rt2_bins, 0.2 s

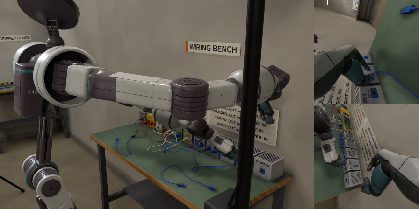R 762 -584 304, 15 -13 -98, 63 77 0, 14, tips 24 34 133, 26 83 136, 9 55 93. L 738 -430 78, 68 -6 -73, 0 100 -9, 14, tips 21 -34 153, 23 -83 155, 9 -54 91. Base. Camera -370 -1276 739, 58 77 -27, 80 -60 -2

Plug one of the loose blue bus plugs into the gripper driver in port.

0 128 128 128 128 128 128 225 128 128 128 128 128 128 128 128 128 120 128 135 128 128 128 225 128 128 128 128 128 128 128 128 128 128 128 128
